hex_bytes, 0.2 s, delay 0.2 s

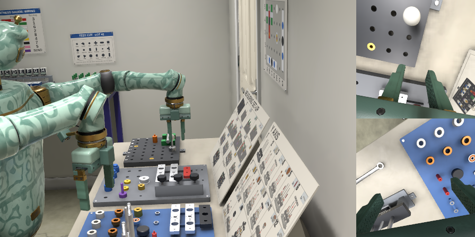R -211 432 946, 0 100 0, 30 0 95, 110. L -35 513 1583, 0 100 0, 100 0 -2, 34. Base. Camera 599, -2 27 96, 100 6 0

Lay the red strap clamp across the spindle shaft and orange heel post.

8008008008008008000005B188385C800800800B02800800800
